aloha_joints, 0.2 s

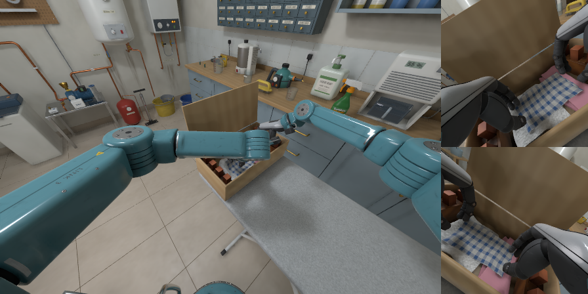R joints 86 25 -88 53 109 -52 -23, 632 -121 964, -14 15 -98, 71 71 0, 24, tips 15 27 125, 21 66 126, 4 67 126. L joints 84 2 -91 85 42 -102 129, 527 -17 964, 15 -15 -98, -71 -71 0, 24, tips 15 -27 124, 21 -66 125, 4 -67 126. Torso joints 335. Base. Head 6 43. Camera 141 8 1396, 73 7 -68, 10 -99 0
[1.460, 0.032, -1.586, 1.479, 0.725, -1.779, 2.254, 0.25, 0.015, -0.027, 0.124, 0.021, -0.066, 0.125, 0.004, -0.067, 0.126, 1.508, 0.430, -1.533, 0.921, 1.904, -0.901, -0.395, 0.25, 0.015, 0.027, 0.125, 0.021, 0.066, 0.126, 0.004, 0.067, 0.126, 0.335, 0.000, 0.000, 0.000, 0.101, 0.752]

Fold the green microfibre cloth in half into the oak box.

[1.502, 0.029, -1.551, 1.502, 0.769, -1.826, 2.241, 0.27, 0.015, -0.027, 0.124, 0.021, -0.067, 0.125, 0.004, -0.068, 0.125, 1.573, 0.465, -1.573, 0.984, 1.929, -0.913, -0.346, 0.27, 0.015, 0.026, 0.125, 0.021, 0.067, 0.126, 0.004, 0.067, 0.126, 0.335, 0.000, 0.000, 0.000, 0.100, 0.752]
